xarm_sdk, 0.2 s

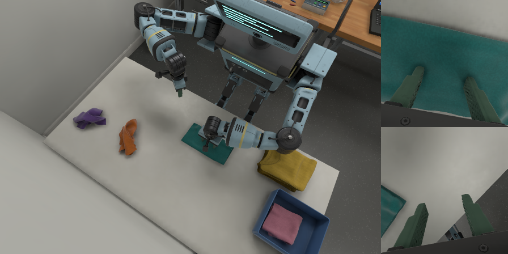R 383 -248 965, 0 1 -100, -63 -78 0, 50. L 487 12 820, 0 0 -100, 0 -100 0, 59. Base. Camera 876 145 1898, -35 -22 -91, -55 83 1
right.set_servo_cartesian([383.4, -248.4, 964.7, -179.8, 0.5, -38.7])
right.set_gripper_position(387)
left.set_servo_cartesian([487.3, 11.9, 820.1, -179.8, 0.2, 0.2])
left.set_gripper_position(454)
base.move(0.0, 0.0, 0.0)

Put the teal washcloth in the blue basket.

left.set_servo_cartesian([487.3, 11.9, 814.5, -179.7, 0.2, 0.1])
